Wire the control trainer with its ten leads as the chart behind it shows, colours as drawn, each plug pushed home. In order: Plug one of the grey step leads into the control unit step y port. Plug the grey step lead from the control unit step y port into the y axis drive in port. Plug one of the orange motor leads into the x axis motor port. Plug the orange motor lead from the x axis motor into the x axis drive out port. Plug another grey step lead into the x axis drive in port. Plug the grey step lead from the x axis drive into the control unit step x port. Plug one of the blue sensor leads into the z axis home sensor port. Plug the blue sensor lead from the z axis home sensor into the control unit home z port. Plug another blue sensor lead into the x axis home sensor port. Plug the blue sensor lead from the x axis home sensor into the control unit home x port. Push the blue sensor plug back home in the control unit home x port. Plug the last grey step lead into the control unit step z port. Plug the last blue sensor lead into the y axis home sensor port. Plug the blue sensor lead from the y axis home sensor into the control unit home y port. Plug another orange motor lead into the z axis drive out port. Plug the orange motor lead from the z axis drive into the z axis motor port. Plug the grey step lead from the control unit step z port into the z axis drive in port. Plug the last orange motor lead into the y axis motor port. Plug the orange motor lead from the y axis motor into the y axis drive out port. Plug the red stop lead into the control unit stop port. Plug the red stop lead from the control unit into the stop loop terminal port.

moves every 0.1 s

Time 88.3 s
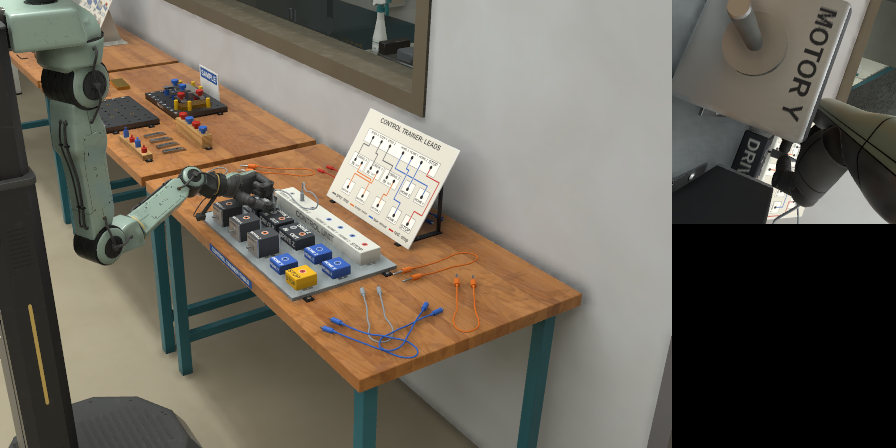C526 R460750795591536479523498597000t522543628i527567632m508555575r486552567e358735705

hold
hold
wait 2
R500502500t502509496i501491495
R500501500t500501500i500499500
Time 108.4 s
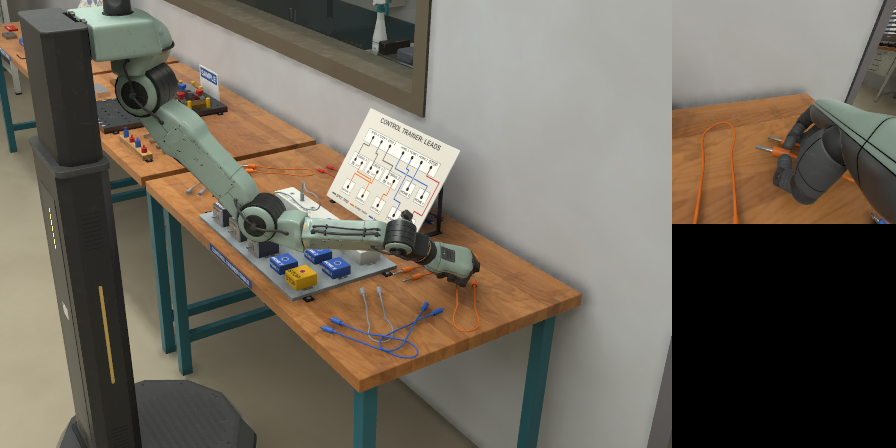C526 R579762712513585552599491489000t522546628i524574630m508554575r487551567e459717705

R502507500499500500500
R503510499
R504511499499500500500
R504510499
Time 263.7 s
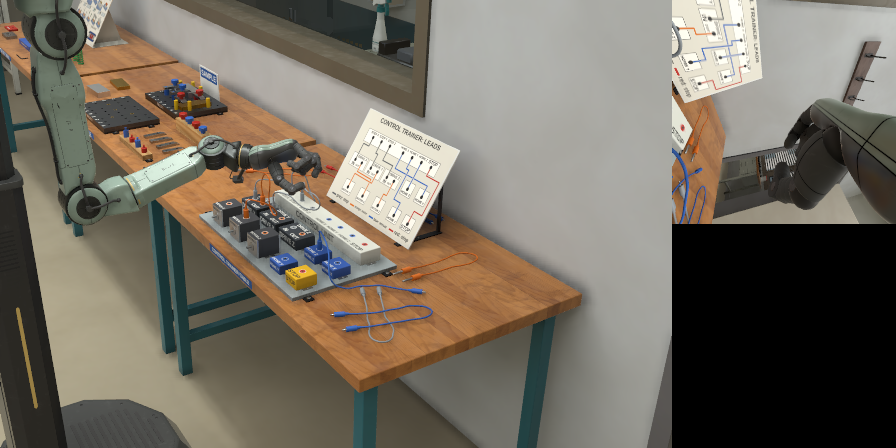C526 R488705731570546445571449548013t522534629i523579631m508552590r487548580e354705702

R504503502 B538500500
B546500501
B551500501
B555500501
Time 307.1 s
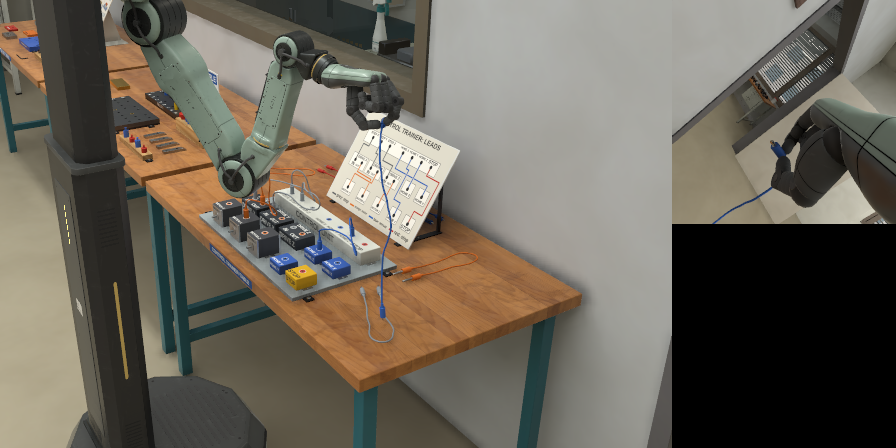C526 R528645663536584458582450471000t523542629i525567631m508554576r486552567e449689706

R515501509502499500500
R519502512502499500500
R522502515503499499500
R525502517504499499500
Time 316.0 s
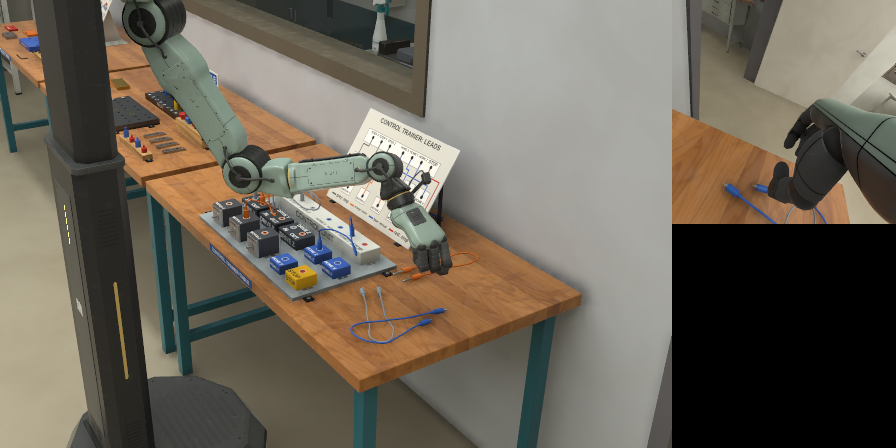C526 R560731668519598503547493412013t523533629i523579631m508553590r487548580e450690715

R513477505507493488500
R511483505506494489500
R509489504505495491500
R505494503504497494500
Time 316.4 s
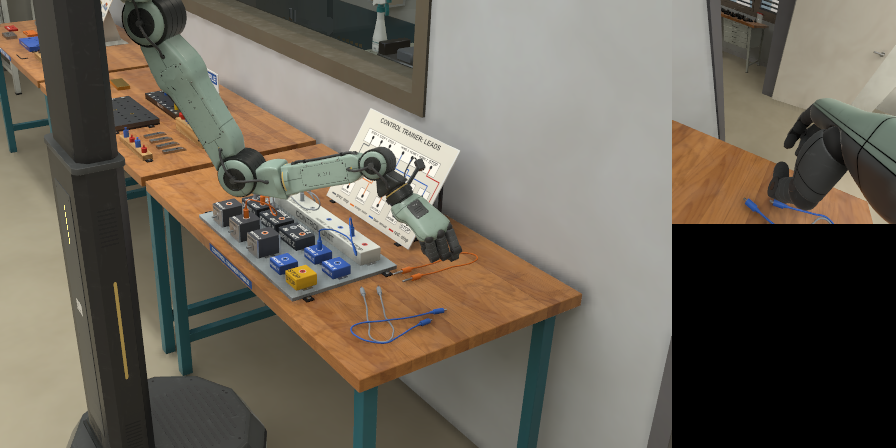C526 R565724670532594513553493415013t523533629i523579631m508553590r487548580e447691713

R503496501502498496500
R502498501
hold
hold
hold
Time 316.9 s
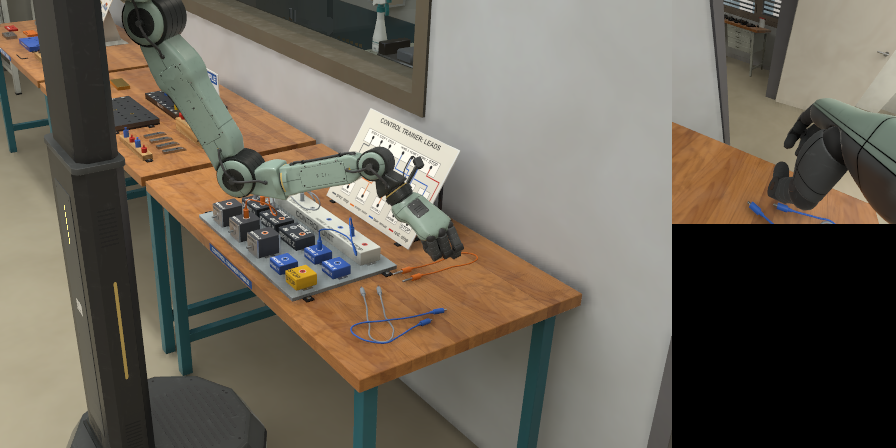C526 R566723670535593514554493416013t523533629i523579631m508553590r487548580e446692713

B496500500
B486500500
B472500500
R497498498501500499500 B460500501
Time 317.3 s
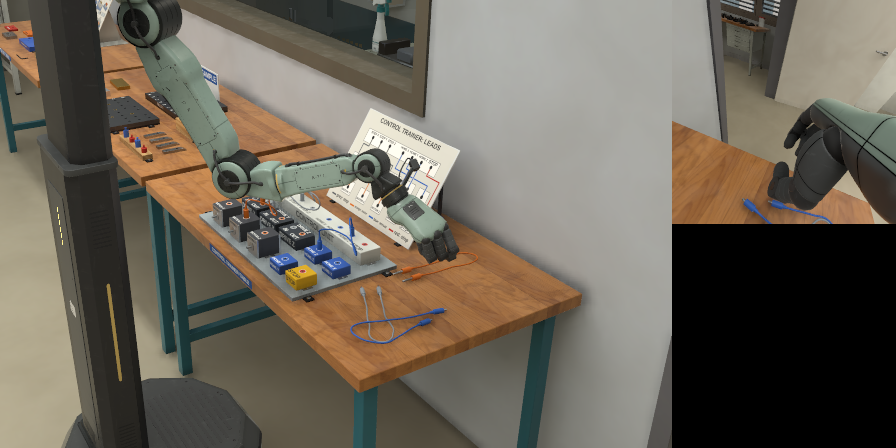C526 R561724668534593514554493416013t523533629i523579631m508553590r487548580e441692709

B454500501
B454500501
B461500501
B472500501
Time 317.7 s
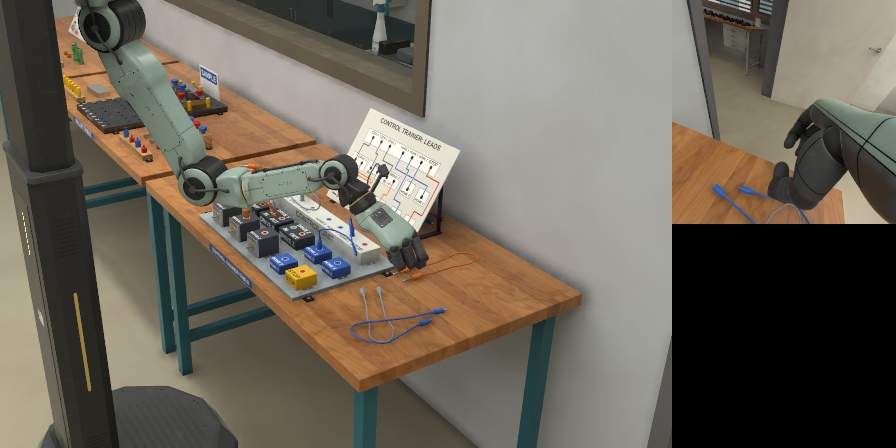C526 R544723657535592515554493416013t523533629i523579631m508553590r487548580e425692699

B486500500
hold
hold
R501501501
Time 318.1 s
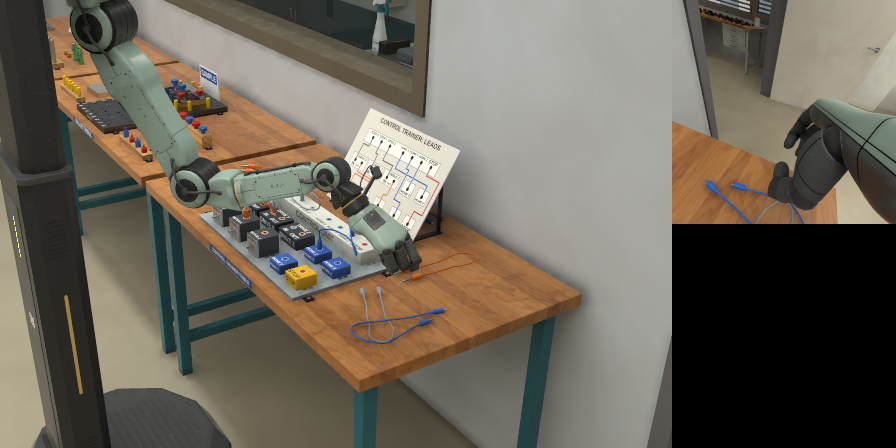C526 R541724656535592515554493416013t523533629i523579631m508553590r487548580e422692697

hold
hold
hold
hold
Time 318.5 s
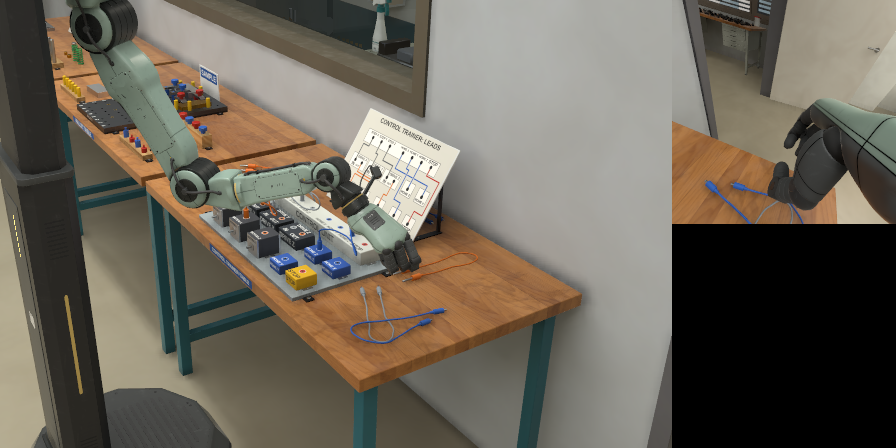C526 R541723655535592515554493416013t523533629i523579631m508553590r487548580e422692697

hold
R500503500e500504500
R499510500e500511500
R500518500e500518500
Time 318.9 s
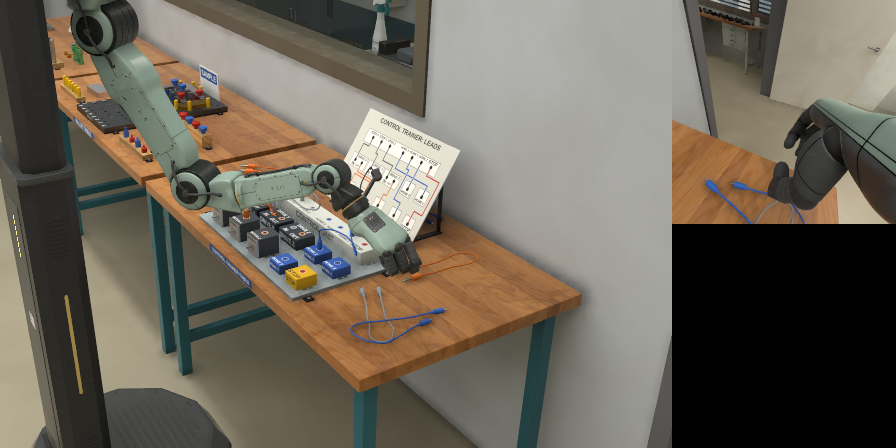C526 R541726655535592515554493416013t523533629i523579631m508553590r487548580e422694698

R500525500e499521500
R500526500e499521500
R500522500e500520500
R500519500e500520500
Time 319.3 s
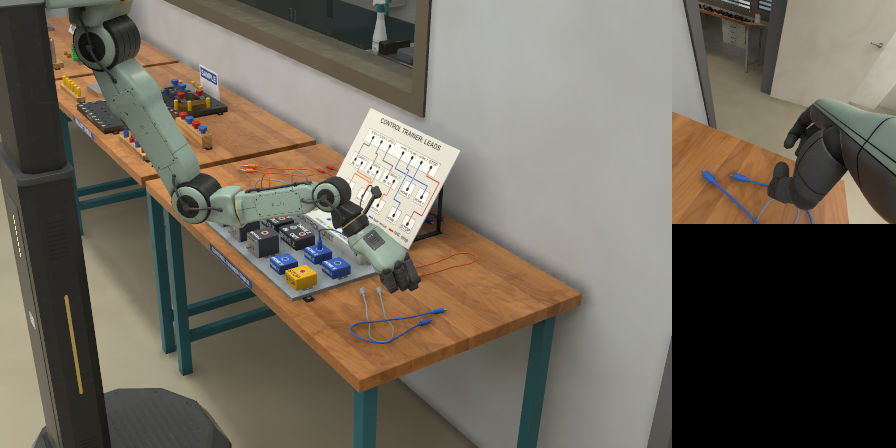C526 R541736655535592515554493416013t523533629i523579631m508553590r487548580e421703698

R500519500e500520500
R500517500e500520500
R500512500e501518500
R500504500
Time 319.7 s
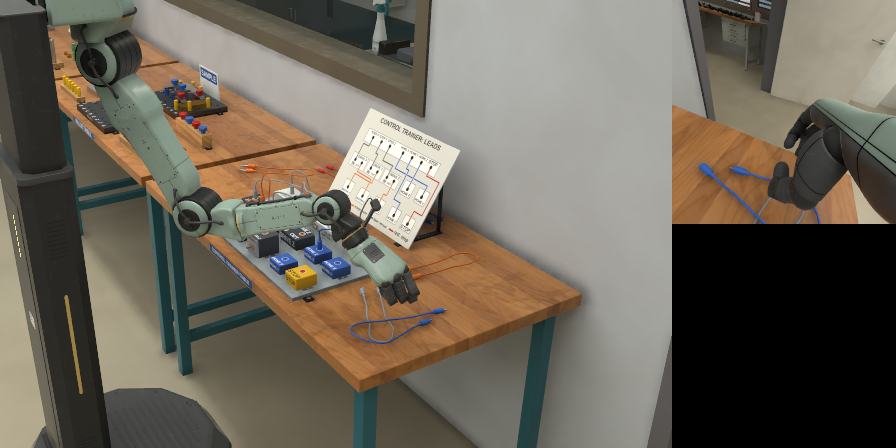C526 R541744655535592515554493416013t523533629i523579631m508553590r487548580e422712698

hold
hold
hold
hold
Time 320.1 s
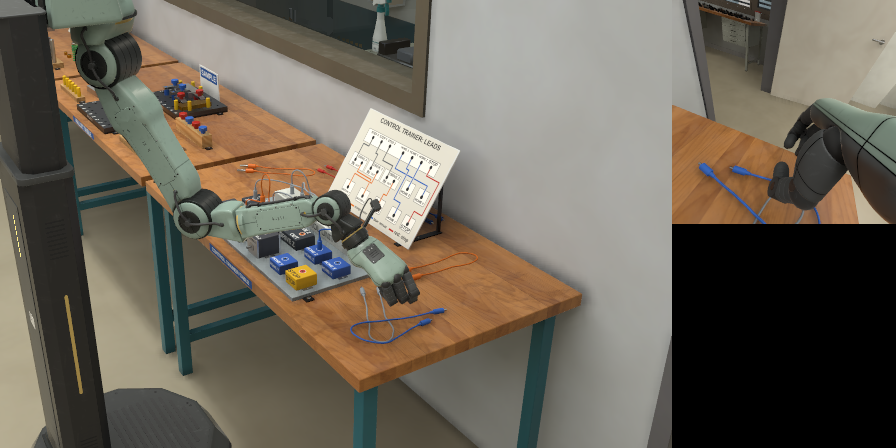C526 R541744655535592515554493416013t523533629i523579631m508553590r487548580e422712697

R503503502501499499500
R506507503501498497500
R509514504502498495500
R512521506503497494500
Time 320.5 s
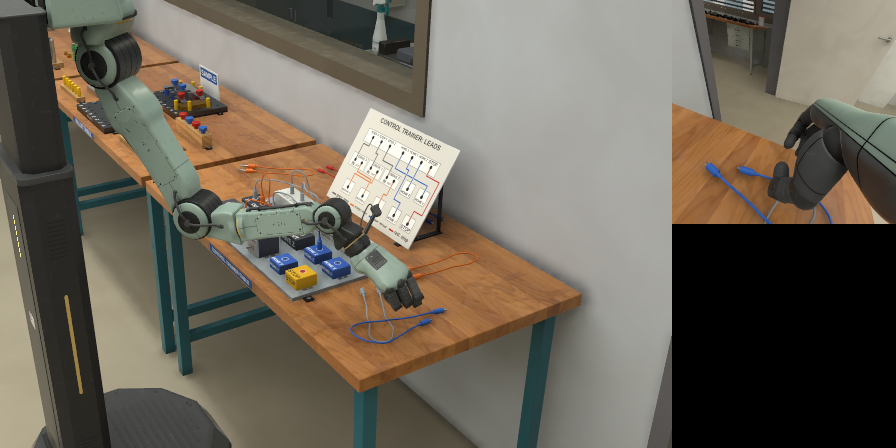C526 R545748657539590519556493418013t523533629i523579631m508553590r487548580e421712697

R513524507503497494500
R511523506503497494500
R507518504502498495500
R503512502
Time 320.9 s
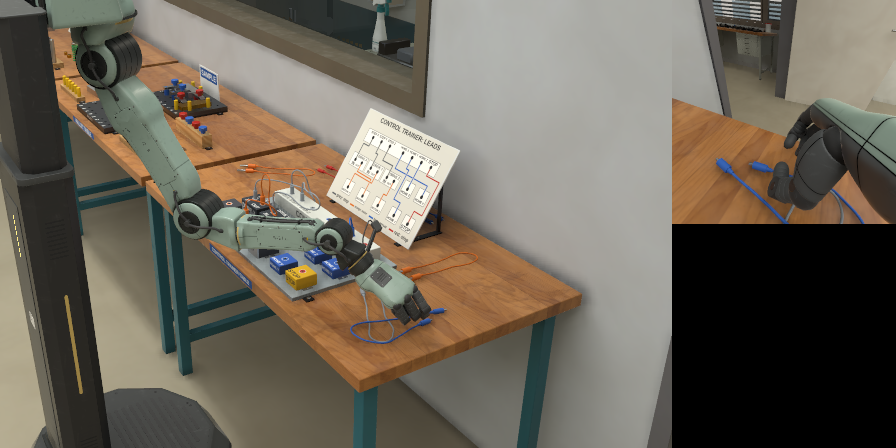C526 R549757660544586523559492419013t523533629i523579631m508553590r487548580e422712697

R501506501
R501503500
hold
R500500500
hold
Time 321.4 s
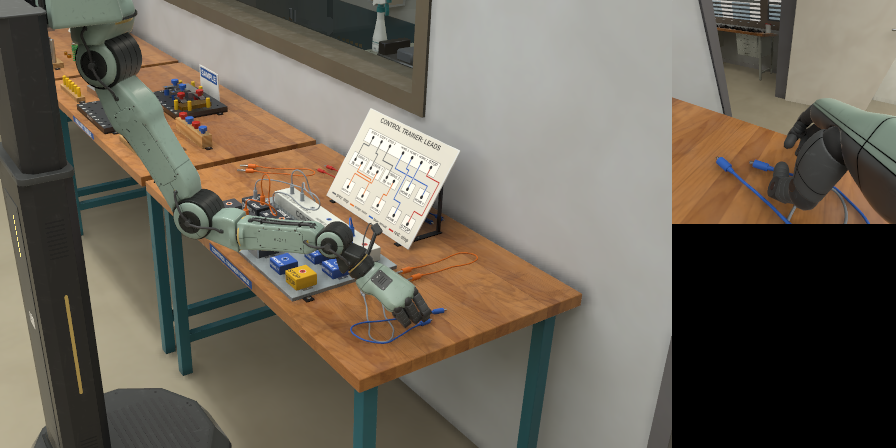C526 R549758660545586523559491419013t523533629i523579631m508553590r487548580e422712697

hold
R502503502t499503500i500497500
R505506504500499499500t500502499i500497499m500500499
R509510507t500501500i500499500m500499500
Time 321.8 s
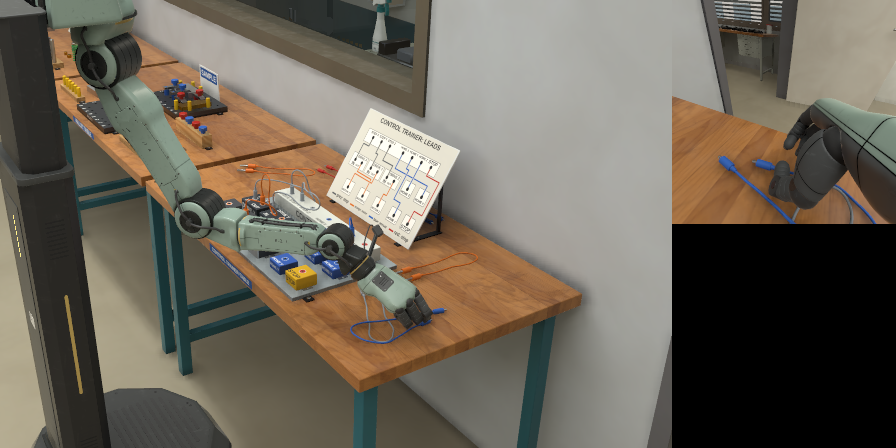C526 R551760661545586524559491420010t522535628i523577630m508553589r487548580e422711697

R511514509i500499500
R510515508t500503499i501495499m500500498r500500498
R508513507t499500500i500499500m499500500r500500501
R505511504t500501500i500499500r500500501
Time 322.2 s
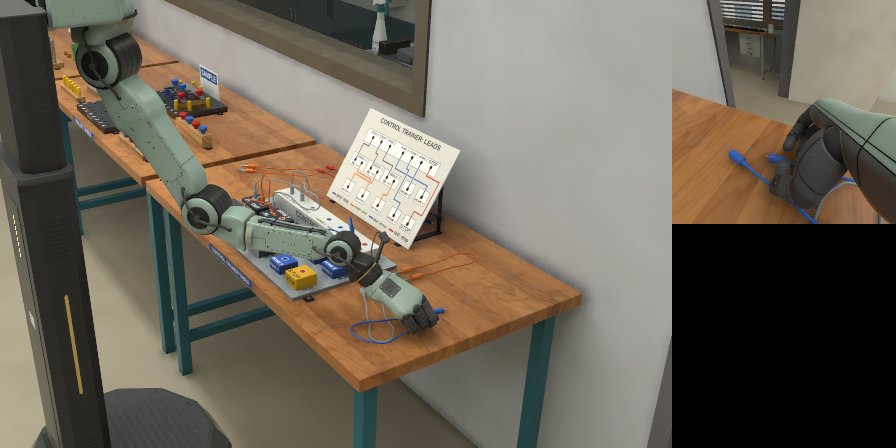C526 R555766664545586524559491420008t522536628i524575630m508552589r487548579e427709698

R502510501i500502501
R500507500m500500501
R500505500
hold
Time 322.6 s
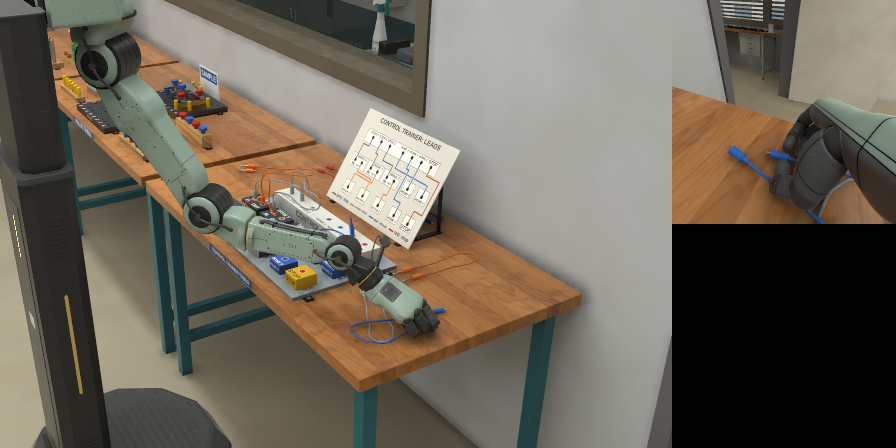C526 R555768664545586524559491420008t523537628i524576631m508552590r487548580e428708697

hold
Rt500501501i500498500
Rt499505501i500495500
Ri500495500
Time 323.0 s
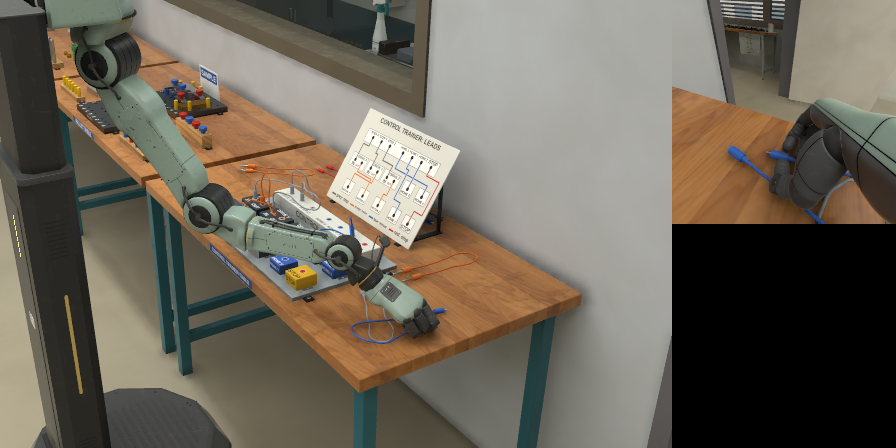C526 R555768664545586524559491420005t523538629i524573631m508552590r487548580e428708697

Rt499504500i500495500
R500504500i501494500
R500504500500500500500t500503500i501494500
Ri501494500
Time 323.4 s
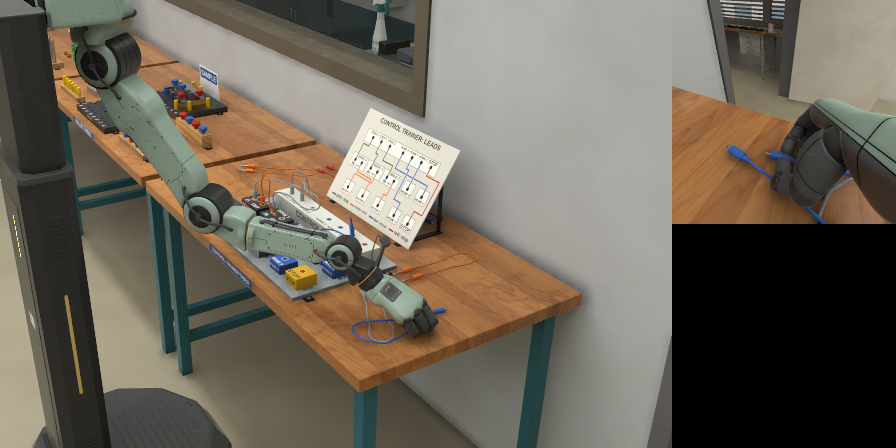C526 R555768665545586524559491420000t523541629i525567632m508552590r487548580e428708697

Rt499501499i500498498m500500499
Rt500504498i501495497m500500497r500500497
Rt500505498m500500496r500500496
Rm500500496
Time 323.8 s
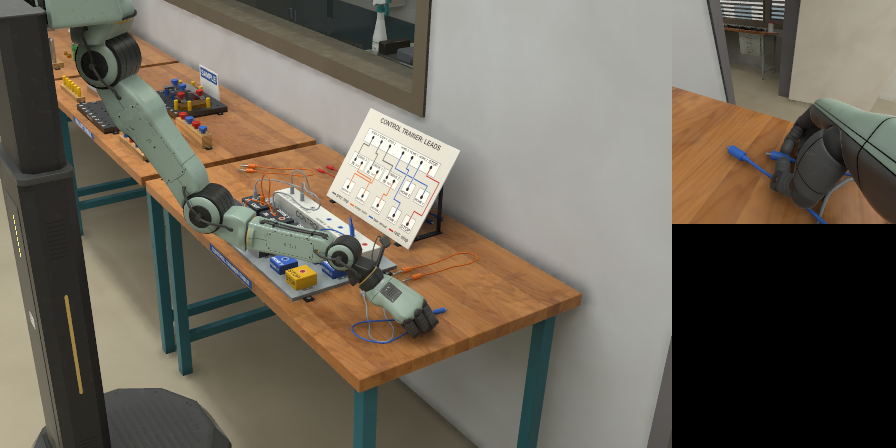C526 R556768665545586524559491420000t523541628i525566631m508552586r487548577e428708697

Rm500500496r500500496
hold
Rm500500496r500500497
Rm500500496r500501497
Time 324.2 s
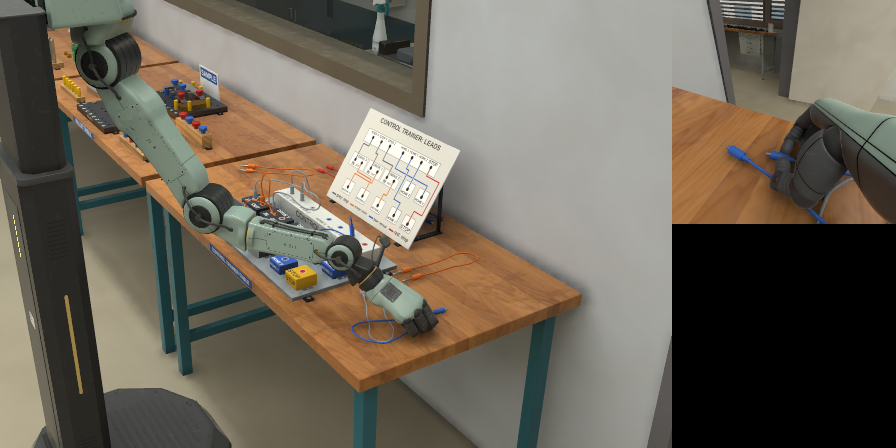C526 R556768664545586524559491420000t523541628i525566631m508552582r487549573e428708697

Rt500506498i501494497
R499502500t500509496i501491495m500501498r500501498
R499500500t501512495i502489494m500501498r500501498
R500498500m500501497r500501498
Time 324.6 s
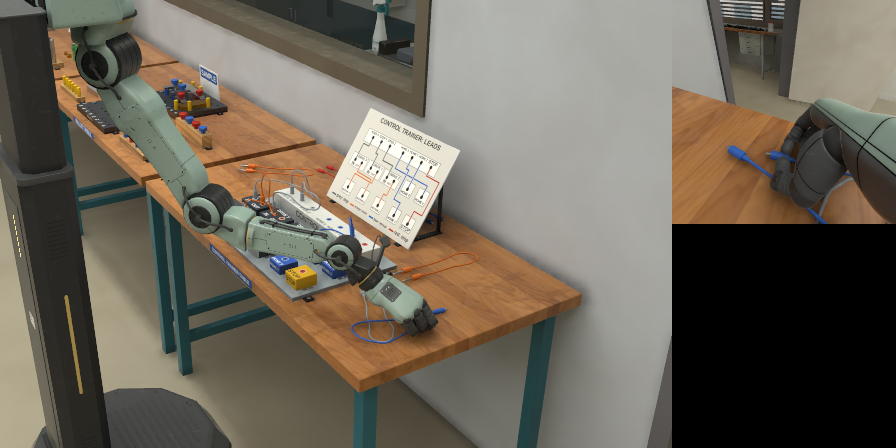C526 R555768665545586524559491420000t523541629i526566631m508553578r487550570e428708697

R500494500r499501498
R500491500t500511495r499501498
R500490500t500507497i500493496m500501499r500501498
R500490500t499506498i499494497
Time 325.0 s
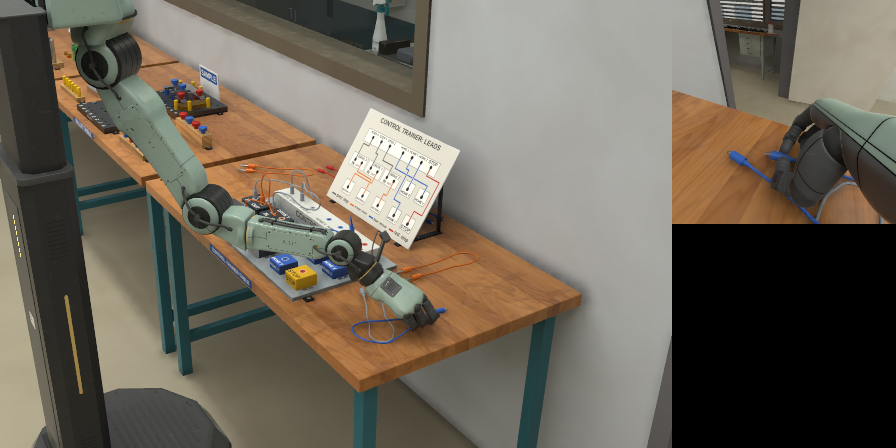C526 R555764664545586524559491420000t523541629i526566631m508554576r486551567e427709698

R500490500t500506498
R500492500
R500494500t501506497
hold
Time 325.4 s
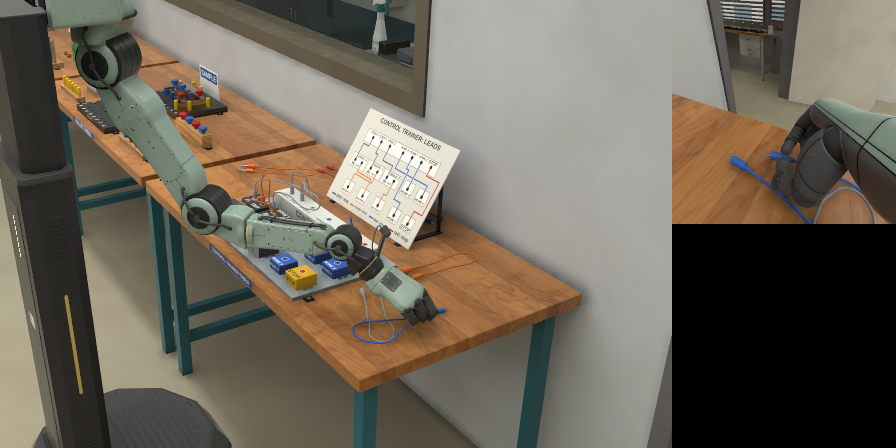C526 R555761664545586524559491420000t522541629i525566632m508555576r487552567e427709698

hold
hold
R499494501t501508496i502492495
R498488501i502491495
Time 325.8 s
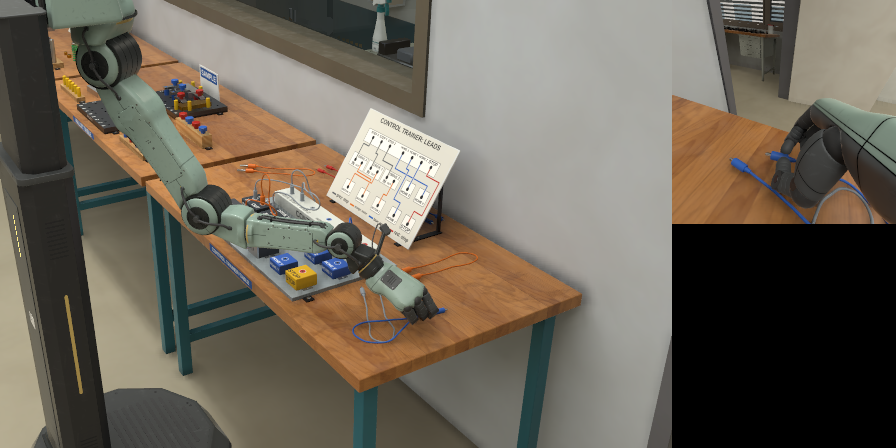C526 R555760665545586524559491420000t522541629i525566631m508555576r487552567e426709698

R497481503499498499500
R496475505497497498500
R495470507495494497500
R493468509493492497500t501510495i502490494
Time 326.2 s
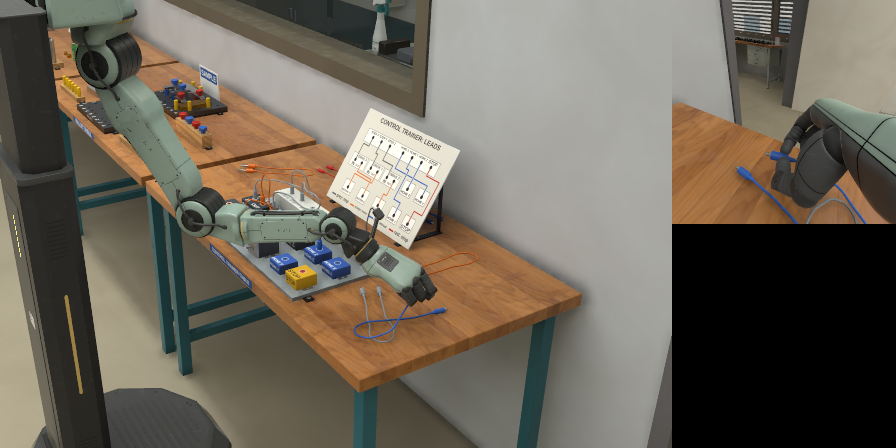C526 R553748667547586522564484425000t522541629i525566631m508555576r487552567e423712699

R491471510491490496500t501512494i502488493
R491475511490488494500t501513493i502487492
R490480511489487494500t501515493i502485491
R490482512489487494500t502516492i503484490
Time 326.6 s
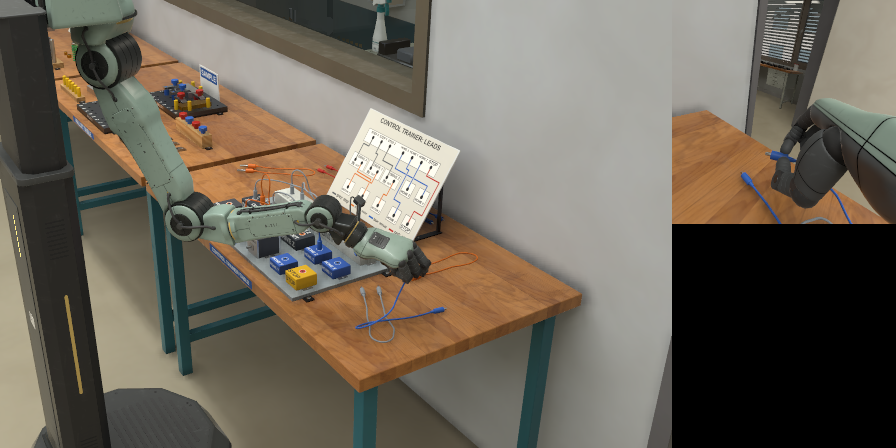C526 R549737671550585517574468441000t522541629i525566632m508555576r487552567e416716701

R490484512489487494500t502517491i503483489
R490487512490488494500
R490488512490488494500
R490489512489487493500
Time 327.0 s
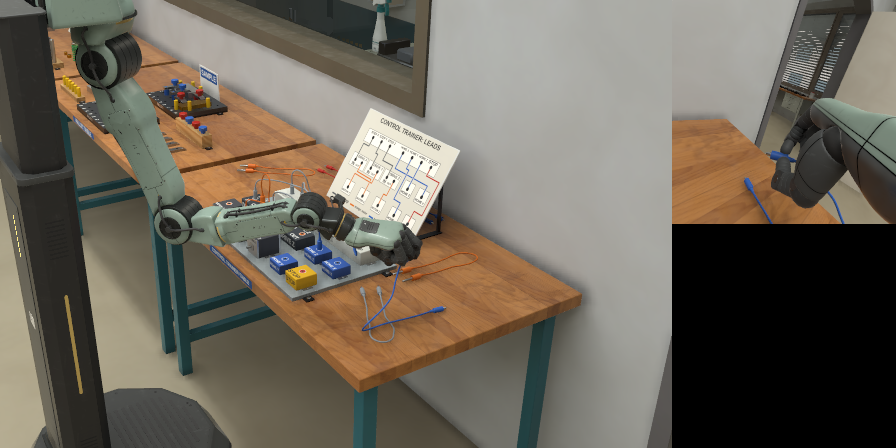C526 R545731677556582512579452462000t522541629i525566632m508555576r487552567e409719703

R489490512489487494500
R489490513490487494500
R490492513490487494500
R490493513490488494500
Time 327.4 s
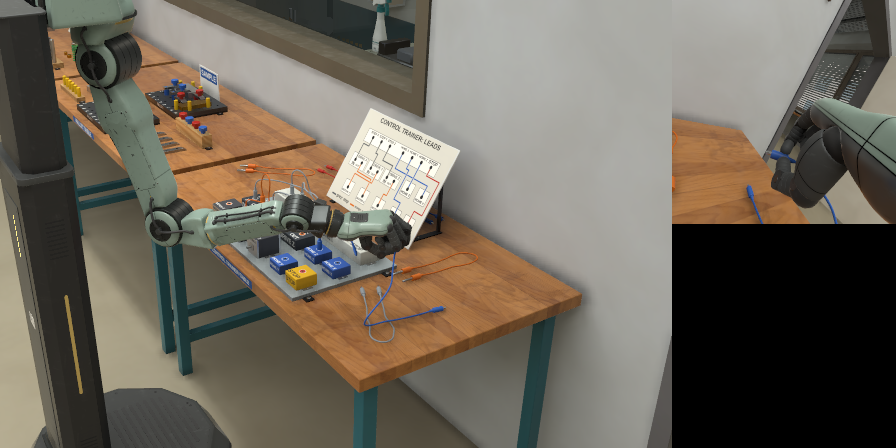C526 R540727682561579510579440487000t522542629i525566632m508555576r487552567e403721704

R489493513489488494500
R489493513489487494500
R489494513490487494500
R490495513490487494500
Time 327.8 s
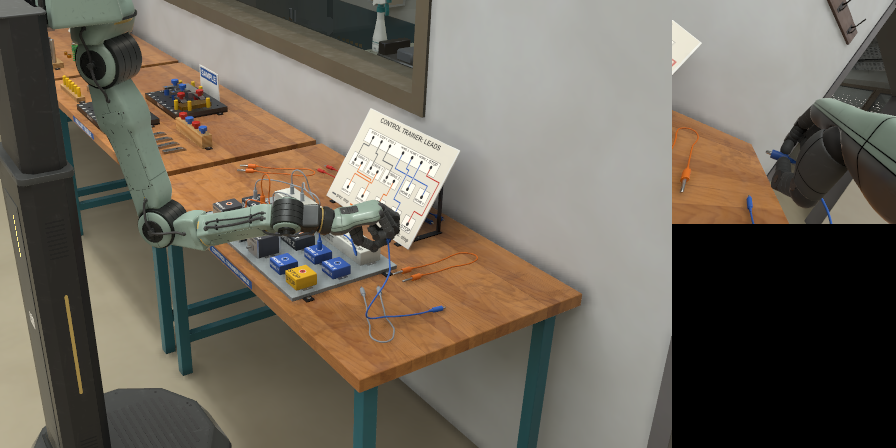C526 R535724688567574509573433512000t522542629i525566632m508555576r487552567e398722705

R490496512489487494500
R489496513489487495500
R489496513489487495500
R489497513489487494500
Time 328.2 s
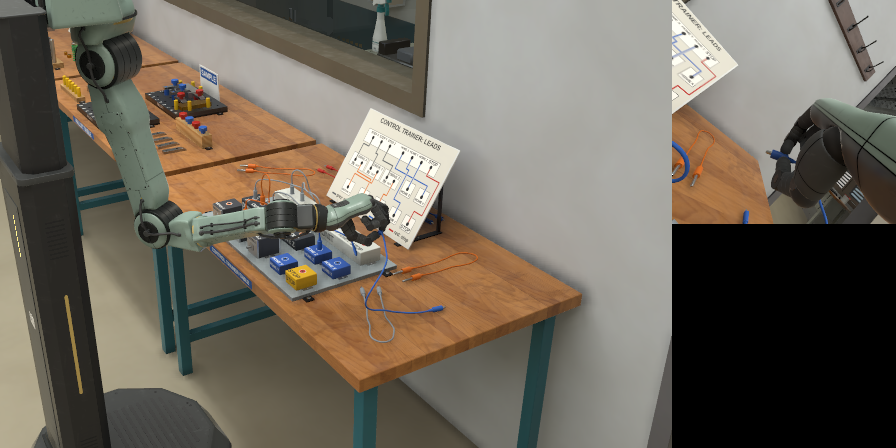C526 R531722693571569510562431537000t522542629i525566632m508555576r487552567e396723705

R490498513490487494500
R490498513490487495500
R489498513489487495500
R489498513489487495500
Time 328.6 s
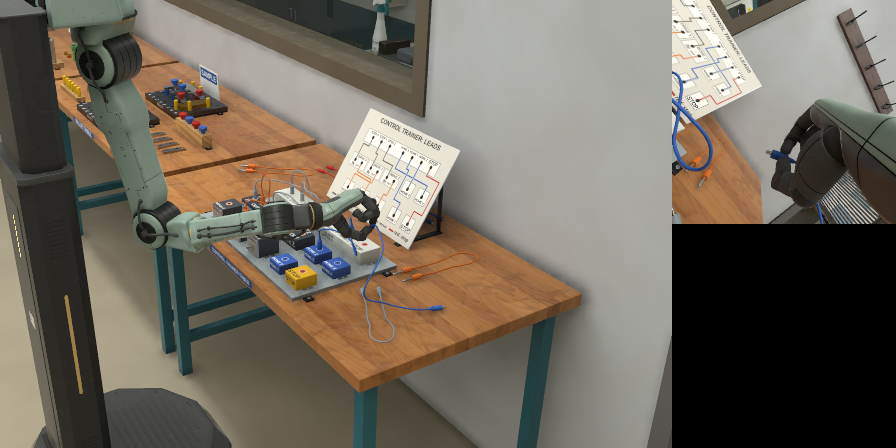C526 R526720699576564512546434559000t522542629i525566632m508555576r487552567e395723705

R490498513489487495500
R490499512489487494500
R490500512489487494500
R490500513490487495500
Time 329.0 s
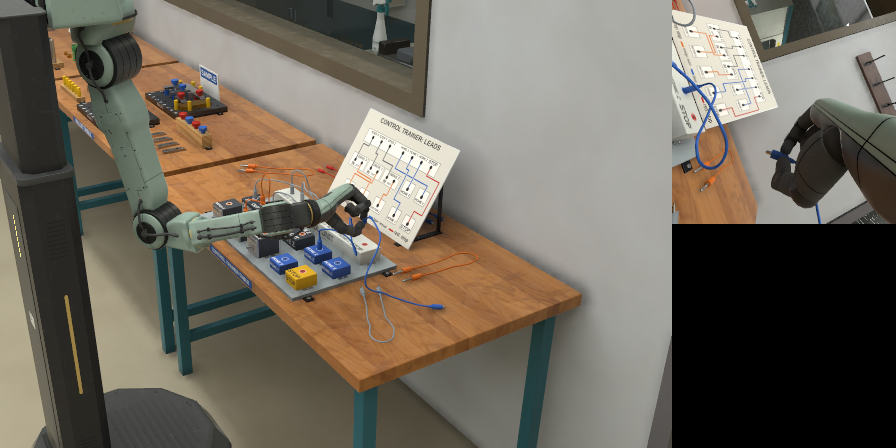C526 R522720704579560516530441575000t522542629i525566632m508555576r487552567e395723704

R490500513489487495500
R489500512489487495500
R489501512489488495500
R490501512489488495500
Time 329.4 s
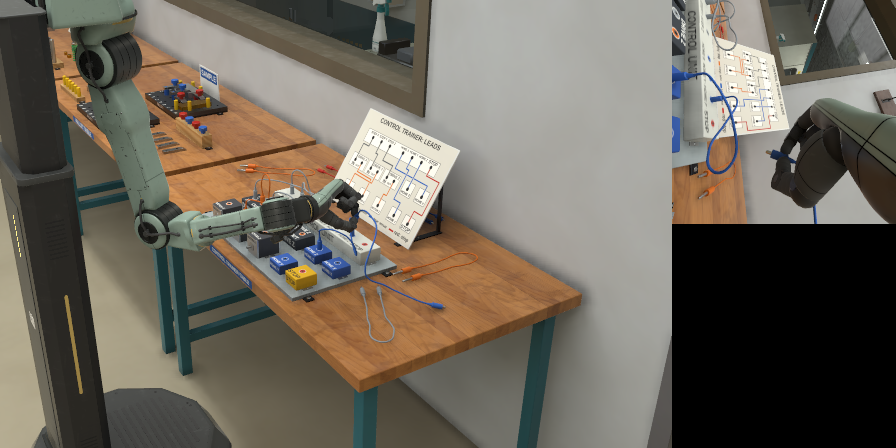C526 R517720711580556522507455589000t522542629i525566632m508555576r487552567e396722704

R490502512489487495500
R490502512489487495500
R490503512489487495500
R491503511489487494500
